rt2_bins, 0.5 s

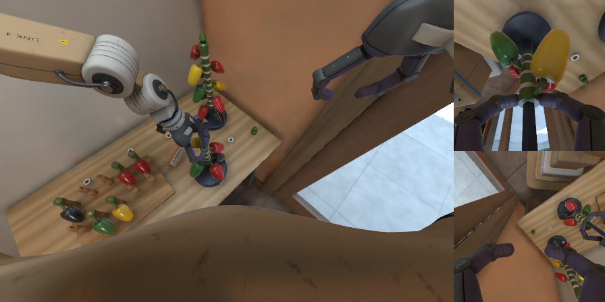R 266 -200 1238, 16 1 -99, -4 100 0, 39, tips 0 -28 130, 0 28 130. L 321 47 974, -8 -41 -91, 97 -23 1, 21, tips 0 18 129, 0 -19 130. Base. Camera 79 -4 1435, 45 -3 -89, -6 -100 0

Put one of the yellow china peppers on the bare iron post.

0 128 128 128 128 128 128 175 128 128 128 128 128 128 128 128 128 128 128 128 193 128 142 134 128 108 137 128 128 128
